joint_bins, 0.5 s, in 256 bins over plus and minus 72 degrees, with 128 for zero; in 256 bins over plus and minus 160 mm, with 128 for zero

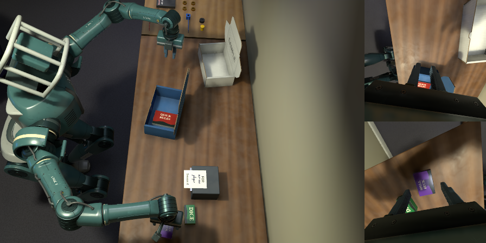R joints 116 57 -122 70 -74 87 -71, 519 -453 66, 0 0 -100, -98 18 0, 76. L joints 112 42 -92 74 -77 107 -68, 525 278 191, 1 0 -100, 98 -21 1, 25. Torso joints 189. Base. Camera 499 -802 1374, 6 52 -85, 100 -1 6

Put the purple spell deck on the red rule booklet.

122 129 128 129 127 122 127 177 128 128 128 128 128 128 128 58 128 128 128 128
